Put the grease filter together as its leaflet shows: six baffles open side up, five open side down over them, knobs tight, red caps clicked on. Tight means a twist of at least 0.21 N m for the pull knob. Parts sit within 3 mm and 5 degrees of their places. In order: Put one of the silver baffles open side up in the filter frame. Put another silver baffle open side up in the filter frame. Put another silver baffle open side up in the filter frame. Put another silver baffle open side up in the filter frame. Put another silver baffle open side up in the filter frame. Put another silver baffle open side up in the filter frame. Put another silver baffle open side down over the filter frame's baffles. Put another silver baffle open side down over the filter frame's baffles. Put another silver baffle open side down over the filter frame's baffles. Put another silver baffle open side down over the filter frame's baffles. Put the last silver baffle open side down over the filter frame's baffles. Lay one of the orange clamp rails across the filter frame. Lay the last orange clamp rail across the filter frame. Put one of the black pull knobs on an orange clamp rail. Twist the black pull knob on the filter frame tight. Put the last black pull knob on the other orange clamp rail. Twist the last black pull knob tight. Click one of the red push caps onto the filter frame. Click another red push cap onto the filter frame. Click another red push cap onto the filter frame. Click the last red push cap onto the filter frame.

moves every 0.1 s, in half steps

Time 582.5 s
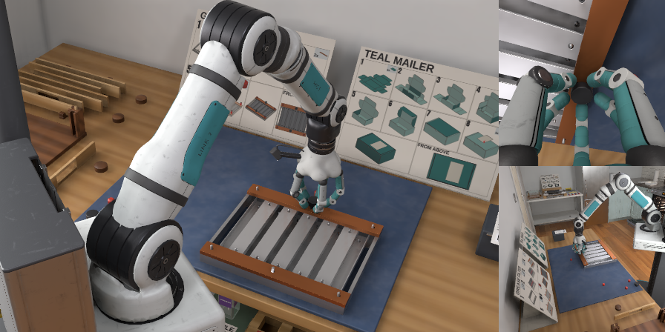C536 R546740544500600500584500554035t500475646i523492647m515520646r485521647l476492647e500611482

R499498499500394500500
R500498497500394500500
R500498497500394500500
R500498497500394500500
R500498497501394499500
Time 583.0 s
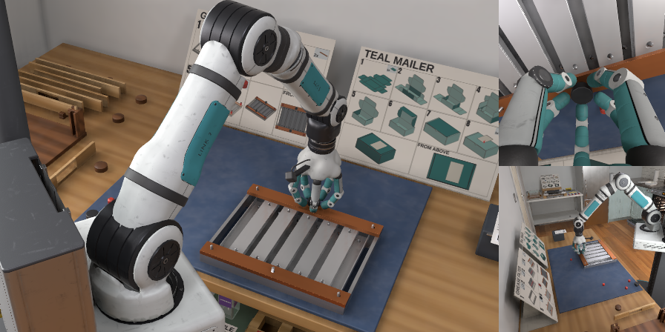C536 R546740544500600500503500600035t500475646i523492647m515520646r485521647l476492647e500611482

R500498497501396499500
R498498496499396499500
R497498497499394499500
R499498499500394500500
R500498497500394500500
